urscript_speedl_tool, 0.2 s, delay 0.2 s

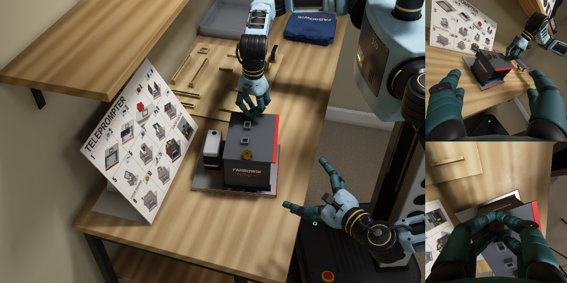R 74 858 1014, 0 100 0, 87 0 -49, 0, tips 19 -7 130, 19 6 130, -19 7 130, -19 -4 130. L 184 811 673, -51 20 84, 66 -53 53, 112, tips 19 66 131, 19 -66 131, -19 -66 131, -19 66 131. Base. Camera 1024, -4 69 72, 100 5 0

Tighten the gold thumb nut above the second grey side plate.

speedl(in_tool([0.002, 0.000, 0.000, -0.01, 0.01, 1.96]), a=5) # right
rq_move(255) # right
set_thumb([0.000, 0.000, 0.000]) # right
set_index([0.000, 0.000, 0.000]) # right
set_middle([0.000, 0.000, 0.000]) # right
set_ring([0.000, 0.000, 0.000]) # right
speedl(in_tool([0.000, 0.000, 0.000, 0.00, 0.00, 0.00]), a=5) # left
rq_move(0) # left
set_thumb([0.000, 0.000, 0.000]) # left
set_index([0.000, 0.000, 0.000]) # left
set_middle([0.000, 0.000, 0.000]) # left
set_ring([0.000, 0.000, 0.000]) # left
set_base([0.000, 0.000, 0.00])
